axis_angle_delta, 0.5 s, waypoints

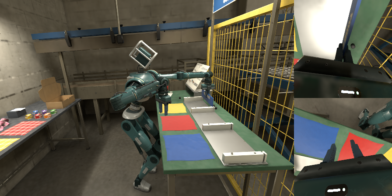R 299 -373 156, -1 0 -100, -75 66 1, 46. L 606 203 96, -1 3 -100, 96 28 0, 4. Base. Camera 502 -1283 559, -31 90 -30, 95 30 -7

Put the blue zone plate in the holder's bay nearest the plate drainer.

left position: -0.1 0.0 -0.3; rotation: -0.90 0.37 -0.23 0.1; gripper: 0.0
base: 0.0 0.0 0.0
